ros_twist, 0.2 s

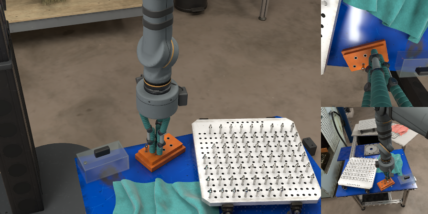R 283 -420 53, 0 1 -100, -59 -81 0, 7. Base. Camera 33 -1279 900, 23 75 -62, 96 -28 1

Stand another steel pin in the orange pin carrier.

twist: {linear: {x: 0.000, y: 0.000, z: 0.000}, angular: {x: 0.00, y: 0.00, z: 0.00}}
gripper: {position: 0.022}
cmd_vel: {linear: {x: 0.000, y: 0.000}, angular: {z: 0.00}}
